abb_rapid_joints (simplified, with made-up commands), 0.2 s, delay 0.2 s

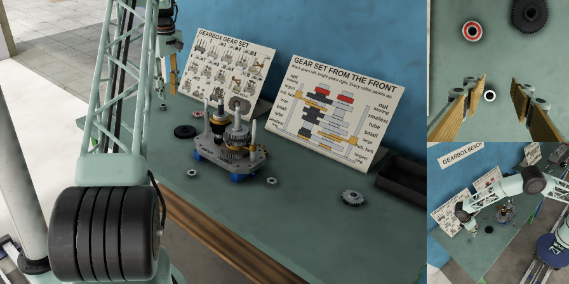R joints -45 60 61 0 61 -45, 738 709 110, -2 -2 -100, -100 0 2, 50. Torso joints 155. Camera -160 -394 798, 61 57 -55, 69 -73 0
MoveAbsJ [-45.1,59.8,61.1,-0.3,60.6,-45.0], v10, fine, tool0;
g_MoveTo 50.4;
Set_torso [155.0];

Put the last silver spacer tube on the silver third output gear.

MoveAbsJ [-46.5,65.9,52.7,0.0,61.5,-43.7], v200, fine, tool0;
